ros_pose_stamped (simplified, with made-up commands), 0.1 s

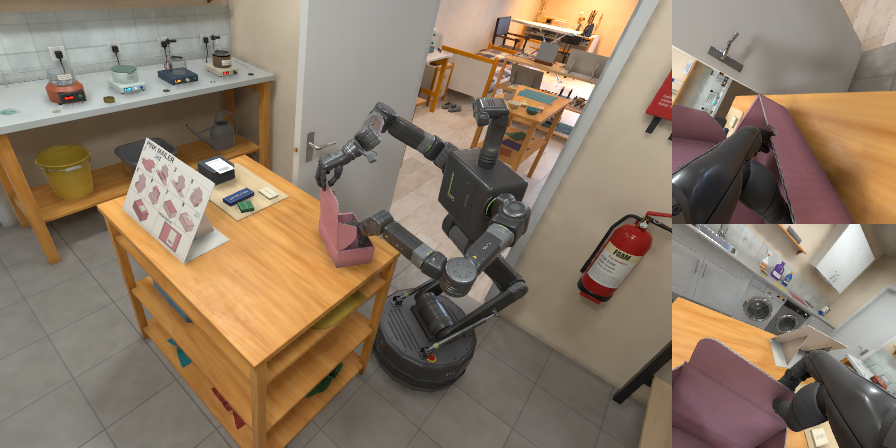R 626 -60 1103, 20 0 -98, 98 2 20, 0, tips 16 36 123, 25 48 125, 7 48 125, -10 42 56, -22 42 51. L 512 0 866, 27 -2 -96, -1 100 -3, 96, tips 16 11 122, 20 -100 126, 4 -106 125, -12 -107 122, -28 -103 103. Base. Camera 1000 1013 1807, -30 -74 -60, -95 30 11
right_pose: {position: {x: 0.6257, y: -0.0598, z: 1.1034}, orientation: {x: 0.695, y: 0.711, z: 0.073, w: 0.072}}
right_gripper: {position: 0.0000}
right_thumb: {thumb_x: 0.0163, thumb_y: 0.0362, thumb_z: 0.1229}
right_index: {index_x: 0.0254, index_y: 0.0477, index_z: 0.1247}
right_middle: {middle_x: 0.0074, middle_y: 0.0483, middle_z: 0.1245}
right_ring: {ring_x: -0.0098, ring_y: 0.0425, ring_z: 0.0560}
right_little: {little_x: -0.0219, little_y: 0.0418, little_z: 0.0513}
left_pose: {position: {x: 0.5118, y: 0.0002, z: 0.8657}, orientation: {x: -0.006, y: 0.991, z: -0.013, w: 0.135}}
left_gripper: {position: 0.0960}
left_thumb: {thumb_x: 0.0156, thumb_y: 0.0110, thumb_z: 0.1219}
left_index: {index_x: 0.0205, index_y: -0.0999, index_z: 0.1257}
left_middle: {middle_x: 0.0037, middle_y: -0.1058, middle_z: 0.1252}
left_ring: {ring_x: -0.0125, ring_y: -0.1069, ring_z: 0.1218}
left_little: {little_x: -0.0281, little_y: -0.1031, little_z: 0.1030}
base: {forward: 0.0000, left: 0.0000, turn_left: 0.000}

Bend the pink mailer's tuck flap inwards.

right_pose: {position: {x: 0.6159, y: -0.0595, z: 1.0982}, orientation: {x: 0.686, y: 0.702, z: 0.137, w: 0.132}}
right_thumb: {thumb_x: 0.0192, thumb_y: 0.0632, thumb_z: 0.1102}
right_index: {index_x: 0.0190, index_y: 0.0349, index_z: 0.1184}
right_middle: {middle_x: 0.0048, middle_y: 0.0355, middle_z: 0.1160}
right_ring: {ring_x: -0.0100, ring_y: 0.0419, ring_z: 0.0565}
right_little: {little_x: -0.0216, little_y: 0.0418, little_z: 0.0513}
left_pose: {position: {x: 0.5104, y: 0.0016, z: 0.8553}, orientation: {x: -0.005, y: 0.991, z: -0.009, w: 0.130}}
left_gripper: {position: 0.0838}
left_thumb: {thumb_x: 0.0195, thumb_y: 0.0072, thumb_z: 0.1232}
left_index: {index_x: 0.0224, index_y: -0.0935, index_z: 0.1271}
left_middle: {middle_x: 0.0036, middle_y: -0.1058, middle_z: 0.1252}
left_ring: {ring_x: -0.0124, ring_y: -0.1072, ring_z: 0.1219}
left_little: {little_x: -0.0280, little_y: -0.1040, little_z: 0.1027}
